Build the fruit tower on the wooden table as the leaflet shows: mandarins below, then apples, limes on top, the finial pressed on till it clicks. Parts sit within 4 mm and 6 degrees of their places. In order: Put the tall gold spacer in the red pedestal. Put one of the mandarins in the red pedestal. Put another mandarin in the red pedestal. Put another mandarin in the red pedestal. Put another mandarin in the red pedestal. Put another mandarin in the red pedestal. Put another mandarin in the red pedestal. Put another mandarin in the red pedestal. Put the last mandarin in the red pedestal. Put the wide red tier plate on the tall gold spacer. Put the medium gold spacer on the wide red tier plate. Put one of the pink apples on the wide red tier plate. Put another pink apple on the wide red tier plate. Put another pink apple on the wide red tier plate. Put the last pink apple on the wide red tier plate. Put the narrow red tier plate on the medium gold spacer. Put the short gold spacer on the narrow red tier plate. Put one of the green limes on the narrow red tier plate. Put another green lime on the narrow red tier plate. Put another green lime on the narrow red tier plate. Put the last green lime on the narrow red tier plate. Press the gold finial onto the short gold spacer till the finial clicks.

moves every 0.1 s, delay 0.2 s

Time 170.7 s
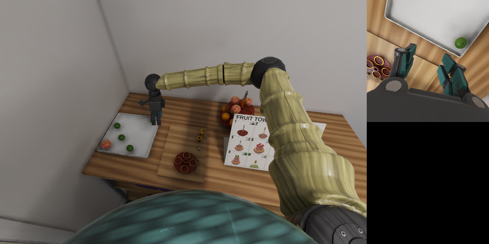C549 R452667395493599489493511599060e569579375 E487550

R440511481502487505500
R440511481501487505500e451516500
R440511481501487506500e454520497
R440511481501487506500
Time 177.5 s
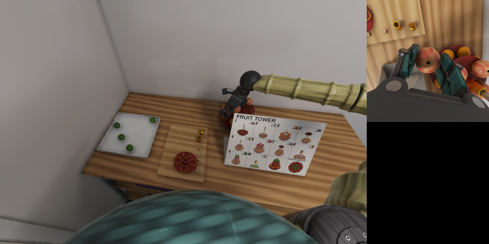C550 R564650400479596516562500578051e665572309 E487550

R554493515500512499500
R545497521500511499500
R534504525500510499500
R520514522500507500500
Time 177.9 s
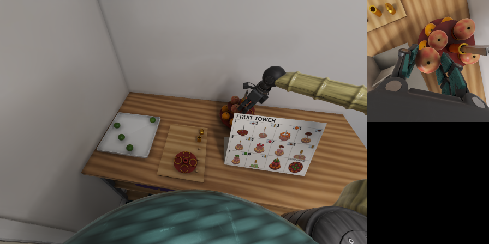C549 R588647406483597519575500566051e669572299 E487550

R509521514500504500500
R502519505
R499513501
R498506499
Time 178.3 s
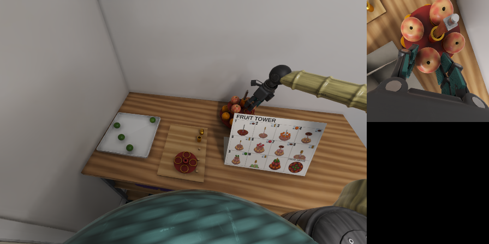C550 R597654413484597520581501559051e668572302 E487550

hold
hold
hold
hold
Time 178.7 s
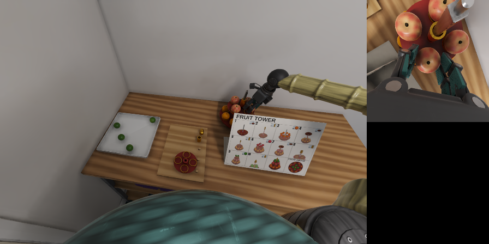C550 R596656413484597521581500559051e668573302 E487550

R499499500
R498499500
hold
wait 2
R499501499
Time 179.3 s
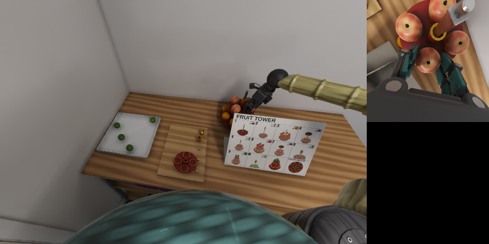C550 R596656414484597521581500559051e668573303 E487550

R499504500
R499507500
R499508500
R499507499
R499504499501500499510
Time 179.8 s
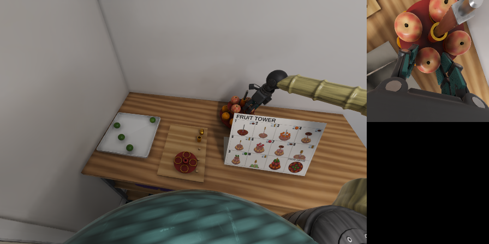C550 R596659414484597520581500559051e667573303 E487550

R499501499501500499509
R499500499500500500500
hold
R500498500
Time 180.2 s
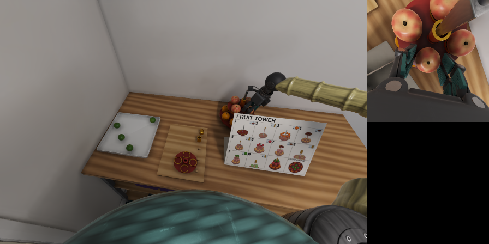C549 R596660414485597521580499559060e667573304 E487550

R500492500
R499485499e501501496
R495474497500501500500e501499495
R490466493499502500500e501496495
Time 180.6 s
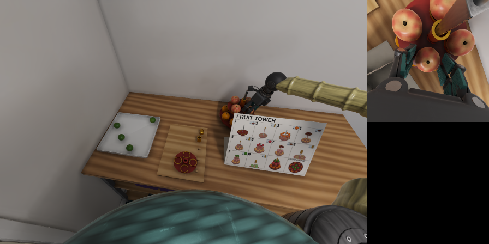C550 R596658414485597521581500559060e668573303 E487550

R479463486498504500500e501495498
R467465478498506499500
R459467473497508499500
R454467470497509499500
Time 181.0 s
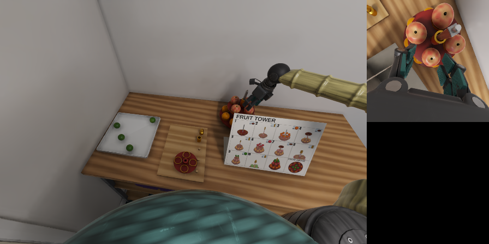C549 R590645409486597520583501556060e668571301 E487550

R452468468497509499500
R452469468496509499500
R454470468496509499500
R453470469496509500500e487491523
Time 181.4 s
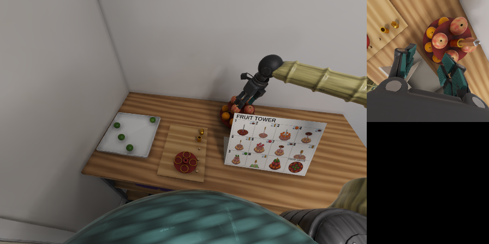C549 R571631396490598519590501544060e666568306 E487550

R453476469496509500500e484492526
R455487469496509499497e481492529
R458507471496509499500
R460526473496509500500
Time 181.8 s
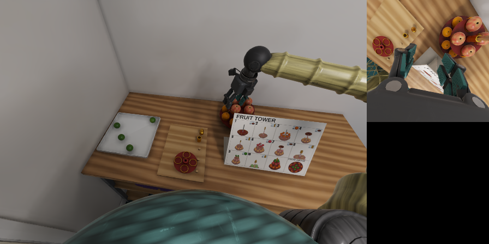C549 R552620383493599515595502531060e660564317 E487550

R462540474496509500500
R464545475497509499497
R464546475497509499500e475513532
R463547474497509500500e470518533
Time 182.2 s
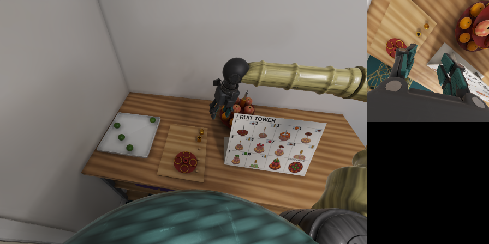C549 R535632371496599510598502518055e650565330 E487550

R465547475497509500500e469519532
R465547475497509500496e467522531
R465545476497509500500e464525530
R465546475497509500500
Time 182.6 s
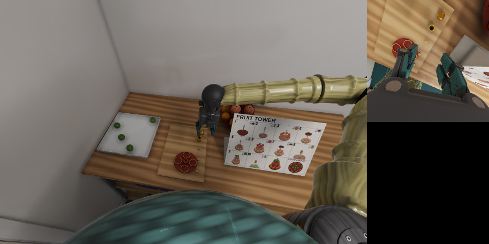C549 R520653360499600506600501504052e636574344 E487550

R466544476497509500500
R469541477498508500500
R476531483498506500500
R484520489499504500497
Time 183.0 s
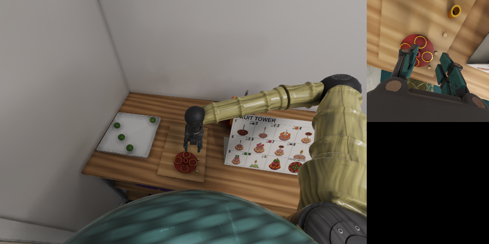C549 R506672350500600502600500490050e620585356 E487550

R493509494e493509503
R498502498e500506499
hold
hold
